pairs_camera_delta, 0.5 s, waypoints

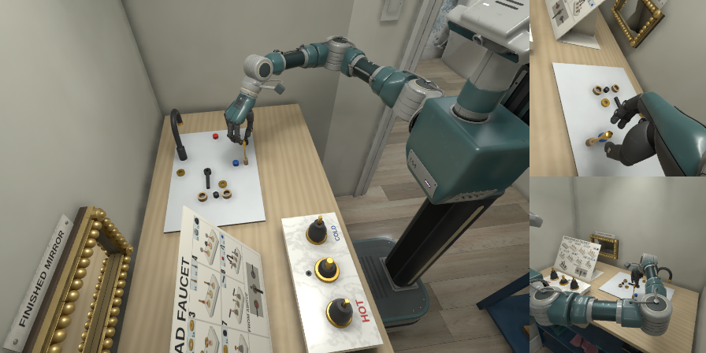R -72 -133 914, 2 68 73, -65 56 -50, 30, tips 15 23 125, 24 68 126, 6 68 126, -10 41 65, -22 39 59. Base. Camera 717, -2 -67 -74

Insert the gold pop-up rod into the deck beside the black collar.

position x=+0 y=+13 z=+14 grip=-22 thumb thumb_x=+1 thumb_y=+12 thumb_z=-2 index index_x=+0 index_y=-7 index_z=-2 middle middle_x=+0 middle_y=-7 middle_z=-2 ring ring_x=+0 ring_y=+0 ring_z=-1 little little_x=+1 little_y=+0 little_z=-1 | base forward=+0 left=+0 turn_left=+0.0
